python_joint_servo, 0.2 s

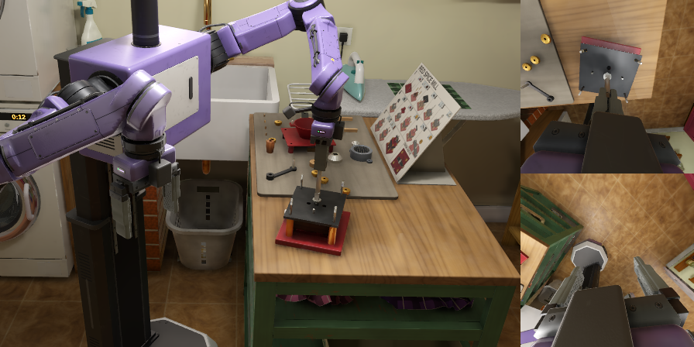R joints 148 97 60 122 -12 -157 109, 352 -414 309, 0 0 -100, -21 -98 0, 94. L joints 121 37 59 110 -45 -86 99, 463 128 196, 0 0 -100, 20 -98 0, 7. Torso joints 824. Base. Camera 873 -1079 851, -38 79 -48, 89 45 4
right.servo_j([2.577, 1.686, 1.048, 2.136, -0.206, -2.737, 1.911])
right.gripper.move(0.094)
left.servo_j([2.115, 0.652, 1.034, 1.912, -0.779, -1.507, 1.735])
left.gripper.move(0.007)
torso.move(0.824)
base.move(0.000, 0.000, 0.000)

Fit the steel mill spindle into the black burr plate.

right.servo_j([2.577, 1.687, 1.048, 2.136, -0.206, -2.738, 1.911])
left.servo_j([2.094, 0.651, 1.029, 1.914, -0.808, -1.487, 1.735])
left.gripper.move(0.000)
